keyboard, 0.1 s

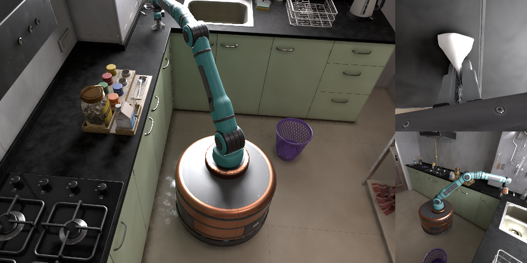R -248 1120 2021, 0 100 0, -10 0 100, 4. Base. Camera 1953, 1 73 68, 100 -2 0

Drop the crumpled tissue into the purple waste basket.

> r7
